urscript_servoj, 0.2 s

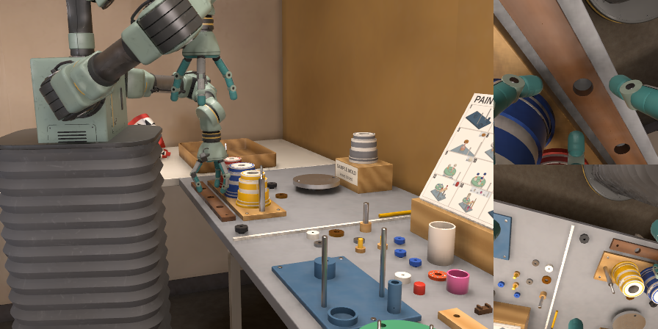R joints 118 41 -78 122 -102 129 130, 342 -171 370, 0 0 -100, 0 100 0, 142, tips 0 -82 147, 71 41 147, -71 41 147. L joints 85 53 -107 134 -135 92 -109, 345 228 46, 0 0 -100, -97 -26 0, 70, tips 0 43 147, 37 -22 146, -37 -21 146. Torso joints 383. Base. Camera 400 -1418 473, 3 98 -21, 100 -4 -2
servoj([2.0540, 0.7233, -1.3657, 2.1268, -1.7844, 2.2558, 2.2712]) # right
rq_move(0) # right
set_thumb([0.000, -0.082, 0.147]) # right
set_index([0.071, 0.041, 0.147]) # right
set_middle([-0.071, 0.041, 0.147]) # right
servoj([1.4795, 0.9254, -1.8720, 2.3361, -2.3577, 1.6047, -1.9048]) # left
rq_move(130) # left
set_thumb([0.000, 0.043, 0.147]) # left
set_index([0.037, -0.022, 0.146]) # left
set_middle([-0.037, -0.021, 0.146]) # left
set_torso([0.383])
set_base([0.000, 0.000, 0.0000])

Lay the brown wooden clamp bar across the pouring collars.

servoj([1.4672, 0.9226, -1.8763, 2.3291, -2.3685, 1.5965, -1.9013]) # left
rq_move(129) # left
set_middle([-0.038, -0.021, 0.146]) # left
set_base([0.000, 0.000, 0.0004])
